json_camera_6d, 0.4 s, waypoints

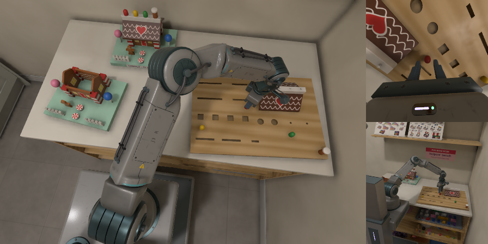R 285 -83 808, 0 34 94, -62 74 -27, 33. Base. Camera 797, 0 -34 -94
{"arm": {"position": [0.285, -0.083, 0.808], "rotation": [0.786, 0.580, -0.213, -0.618, 0.740, -0.266], "gripper": 0.033}, "base": [0.000, 0.000, 0.000]}

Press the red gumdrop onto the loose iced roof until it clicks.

{"arm": {"position": [0.285, -0.080, 0.819], "rotation": [0.784, 0.583, -0.211, -0.621, 0.737, -0.269], "gripper": 0.033}, "base": [0.000, 0.000, 0.000]}
